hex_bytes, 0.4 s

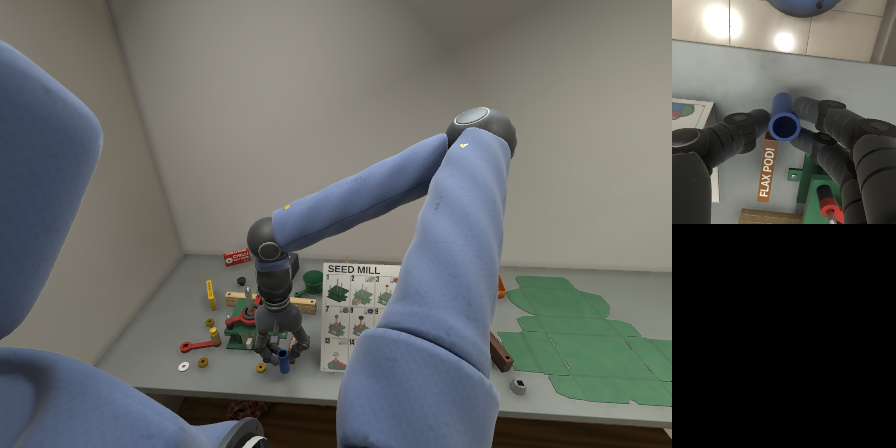R -141 707 529, -2 100 -1, -100 -2 2, 16, tips 0 -23 176, 15 16 178, -15 15 178. Base. Camera 798, 0 51 86, 100 1 0

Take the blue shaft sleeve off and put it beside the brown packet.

80C7EC9217FA8077FEFE0800800800800800800800800800800800800
